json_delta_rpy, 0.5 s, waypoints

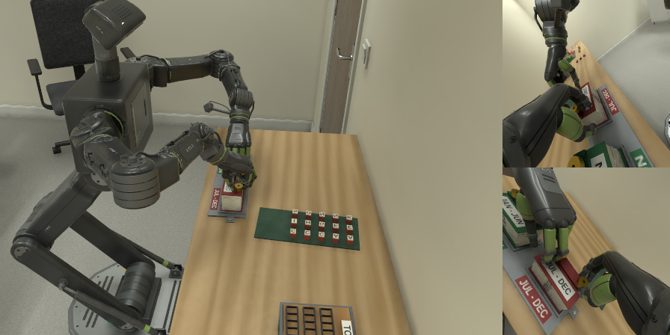R 402 -136 90, 6 4 -100, 91 41 7, 16, tips 14 32 124, 24 63 125, 5 61 123, -10 40 60, -21 40 54. L 374 -22 75, 0 -27 -96, -1 96 -27, 33, tips 15 -23 124, 24 -71 125, 6 -71 125, -10 -40 66, -21 -39 59. Base. Camera 469 -1237 880, -2 84 -55, 100 5 3

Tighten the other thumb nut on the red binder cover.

{"right": {"position": {"x": 0.6, "y": 0.9, "z": -1.4}, "rotation": {"roll": -0.8, "pitch": -0.1, "yaw": -32.4}, "grip": 0.01, "thumb": {"thumb_x": 6.6, "thumb_y": 30.0, "thumb_z": -13.3}, "index": {"index_x": -2.4, "index_y": -14.5, "index_z": -5.0}, "middle": {"middle_x": -0.2, "middle_y": -9.9, "middle_z": -4.1}, "ring": {"ring_x": -0.4, "ring_y": 1.3, "ring_z": -3.6}, "little": {"little_x": -0.4, "little_y": 0.9, "little_z": -2.5}}, "left": {"position": {"x": -0.6, "y": 1.4, "z": -7.3}, "rotation": {"roll": 1.3, "pitch": 0.6, "yaw": 0.0}, "grip": 0.33, "thumb": {"thumb_x": 0.1, "thumb_y": -0.3, "thumb_z": 0.5}, "index": {"index_x": 0.0, "index_y": -0.1, "index_z": 0.0}, "middle": {"middle_x": 1.0, "middle_y": 0.1, "middle_z": 2.1}, "little": {"little_x": 0.2, "little_y": -0.1, "little_z": -0.4}}, "base": {"forward": 0.1, "left": 0.1, "turn_left": 0.0}}
